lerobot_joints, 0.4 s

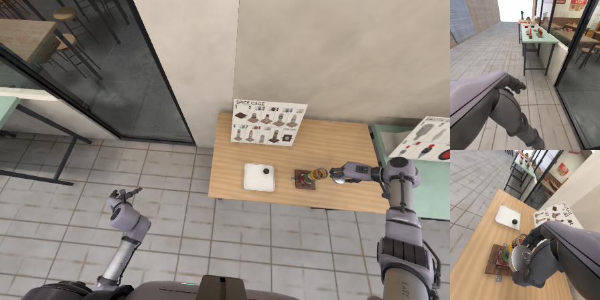R joints 16 46 61 81 -86 -93, 414 -546 226, 0 -1 -100, 35 94 -1, 50, tips 15 13 124, 23 79 126, 5 79 125, -12 43 56, -28 40 50. L joints -41 24 114 -29 -65 146, 258 476 228, 57 6 -82, 24 -97 10, 96, tips 15 12 123, 26 -105 124, 5 -106 125, -16 -106 122, -40 -102 103. Torso joints 705. Base. Camera 216 5 992, 36 3 -93, 9 -100 0
{"right_j1.pos": 15.9, "right_j2.pos": 46.5, "right_j3.pos": 60.6, "right_j4.pos": 81.2, "right_j5.pos": -85.8, "right_j6.pos": -93.4, "right_grip.pos": 52, "right_thumb_x.pos": 14.6, "right_thumb_y.pos": 13.4, "right_thumb_z.pos": 124.4, "right_index_x.pos": 23.4, "right_index_y.pos": 78.7, "right_index_z.pos": 125.6, "right_middle_x.pos": 5.0, "right_middle_y.pos": 78.8, "right_middle_z.pos": 125.3, "right_ring_x.pos": -11.8, "right_ring_y.pos": 42.6, "right_ring_z.pos": 55.9, "right_little_x.pos": -27.8, "right_little_y.pos": 40.3, "right_little_z.pos": 50.5, "left_j1.pos": -40.9, "left_j2.pos": 23.5, "left_j3.pos": 114.1, "left_j4.pos": -29.3, "left_j5.pos": -65.4, "left_j6.pos": 145.5, "left_grip.pos": 100, "left_thumb_x.pos": 15.0, "left_thumb_y.pos": 12.0, "left_thumb_z.pos": 123.1, "left_index_x.pos": 25.9, "left_index_y.pos": -105.4, "left_index_z.pos": 124.4, "left_middle_x.pos": 5.0, "left_middle_y.pos": -106.2, "left_middle_z.pos": 125.3, "left_ring_x.pos": -16.1, "left_ring_y.pos": -106.4, "left_ring_z.pos": 121.7, "left_little_x.pos": -39.7, "left_little_y.pos": -102.0, "left_little_z.pos": 103.2, "t1.pos": 705.2, "forward.pos": 0.0, "left.pos": 0.0, "turn_left.pos": 0.0}

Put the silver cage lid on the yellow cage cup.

{"right_j1.pos": 29.1, "right_j2.pos": 35.5, "right_j3.pos": 57.2, "right_j4.pos": 63.1, "right_j5.pos": -109.3, "right_j6.pos": -115.9, "right_grip.pos": 37, "right_thumb_x.pos": 16.1, "right_thumb_y.pos": 31.7, "right_thumb_z.pos": 121.8, "right_index_x.pos": 22.4, "right_index_y.pos": 69.3, "right_index_z.pos": 124.6, "right_middle_x.pos": 5.0, "right_middle_y.pos": 69.4, "right_middle_z.pos": 123.3, "right_ring_x.pos": -11.5, "right_ring_y.pos": 41.8, "right_ring_z.pos": 56.6, "right_little_x.pos": -27.6, "right_little_y.pos": 40.4, "right_little_z.pos": 50.4, "left_j1.pos": -41.0, "left_j2.pos": 23.5, "left_j3.pos": 114.2, "left_j4.pos": -29.3, "left_j5.pos": -65.4, "left_j6.pos": 145.5, "left_grip.pos": 100, "left_thumb_x.pos": 15.0, "left_thumb_y.pos": 11.9, "left_thumb_z.pos": 123.1, "left_index_x.pos": 25.9, "left_index_y.pos": -105.4, "left_index_z.pos": 124.4, "left_middle_x.pos": 5.0, "left_middle_y.pos": -106.2, "left_middle_z.pos": 125.3, "left_ring_x.pos": -16.1, "left_ring_y.pos": -106.4, "left_ring_z.pos": 121.7, "left_little_x.pos": -39.7, "left_little_y.pos": -102.0, "left_little_z.pos": 103.2, "t1.pos": 705.2, "forward.pos": 0.0, "left.pos": 0.0, "turn_left.pos": 0.0}
